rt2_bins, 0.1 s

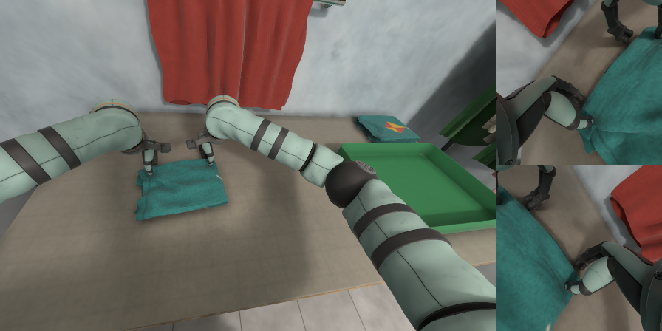R 712 -111 740, -12 -1 -99, 98 15 -12, 34, tips 13 16 104, 18 62 105, 3 63 105. L 710 42 740, -12 1 -99, -98 14 12, 34, tips 13 -16 104, 18 -62 105, 3 -63 105. Base. Head -21 24. Camera 281 -33 1161, 63 -32 -70, -32 -94 13

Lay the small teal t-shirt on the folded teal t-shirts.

0 128 127 127 128 128 128 147 128 128 128 128 128 128 128 128 128 127 128 127 128 128 128 148 128 128 128 128 128 128 128 128 128 128 128 128 128 128
